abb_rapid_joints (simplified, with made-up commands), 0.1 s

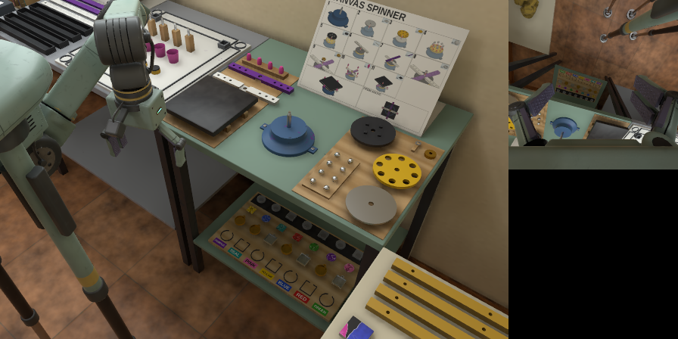R joints 18 118 52 115 47 107 30, 231 -315 244, 0 0 -100, 0 100 0, 120. Torso joints 618. Base. Camera -295 -711 836, 67 23 -71, 32 -95 -1
MoveAbsJ [18.2,118.2,52.3,114.8,46.8,106.9,30.5], v10, fine, tool0;
g_MoveTo 119.9;
Set_torso [618.2];
Set_base [0.0,0.0,0.0];

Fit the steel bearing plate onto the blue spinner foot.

MoveAbsJ [18.2,118.2,52.3,114.8,46.8,106.9,30.4], v200, fine, tool0;
Set_base [15.4,-30.4,-2.4];
